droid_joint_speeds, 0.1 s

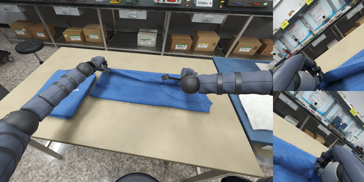R joints 95 56 -119 116 19 -77 110, 581 -320 80, 33 -18 -93, 82 -43 38, 0, tips 18 51 119, 21 61 126, 4 53 124, -13 51 121, -28 53 109. L joints 59 23 -61 63 27 -31 35, 783 122 58, 44 -12 -89, -85 24 -46, 0, tips 18 -51 120, 22 -61 127, 4 -54 125, -12 -51 122, -28 -53 110. Torso joints 641. Base. Head -7 49. Camera 128 -10 550, 66 -8 -75, -12 -99 0

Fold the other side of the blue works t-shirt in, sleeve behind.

[-0.27, -0.11, -0.09, 0.08, -0.58, -0.39, 0.40, 1.00, 0.001, 0.012, 0.005, 0.000, 0.000, 0.000, 0.000, 0.000, 0.000, 0.000, 0.000, 0.000, 0.000, 0.000, 0.000, -0.30, 0.02, 0.25, 0.14, -0.55, 0.23, 0.28, 1.00, 0.000, 0.000, 0.000, 0.000, 0.000, 0.000, 0.000, 0.000, 0.000, 0.000, 0.000, 0.000, 0.000, 0.000, 0.000, 0.000, 0.000, 0.000, 0.00, 0.00, 0.00]
